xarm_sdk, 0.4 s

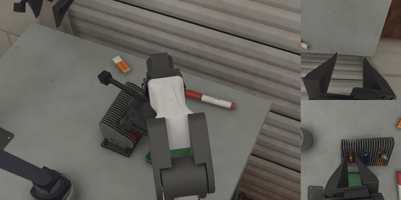R 215 -61 84, -3 43 -90, 98 20 6, 26. L 397 297 109, -1 1 -100, 7 100 1, 75. Camera -306 -514 1052, 50 35 -79, 50 -86 -7
right.set_servo_cartesian([215.1, -61.4, 84.2, 176.2, -25.6, 103.3])
right.set_gripper_position(298)
left.set_servo_cartesian([396.9, 296.9, 109.2, 179.7, -0.7, 175.9])
left.set_gripper_position(850)

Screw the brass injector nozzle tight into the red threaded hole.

right.set_servo_cartesian([213.0, -61.8, 85.2, 167.1, -21.9, 127.0])
left.set_servo_cartesian([397.0, 296.8, 109.2, 179.7, -0.7, 175.8])
